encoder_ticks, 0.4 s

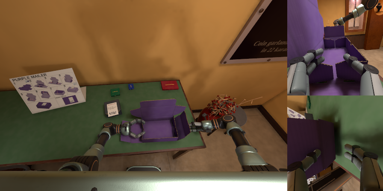R joints 3 32 62 89 -86 64, 406 -312 76, 9 82 -57, 1 -57 -82, 61, tips 0 -46 145, 12 32 147, -12 32 147. L joints 9 0 45 90 -87 -43, 397 2 85, 4 -100 -2, -99 -4 -13, 49, tips 0 30 145, 12 -38 147, -12 -35 147. Torso joints 883. Base. Head 0 53. Camera 123 -2 817, 60 0 -80, 0 -100 0
2084,2414,2751,3060,1072,2771,61,0,-46,145,12,32,147,-12,32,147,2152,2047,2557,3076,1057,1555,49,0,30,145,12,-38,147,-12,-35,147,883,0,0,2048,2049,2650

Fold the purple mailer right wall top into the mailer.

2086,2413,2752,3057,1073,2775,54,0,-38,147,12,31,147,-12,31,147,2177,2046,2496,3064,1051,1531,69,0,47,146,12,-39,146,-12,-41,147,882,0,0,2048,2049,2650
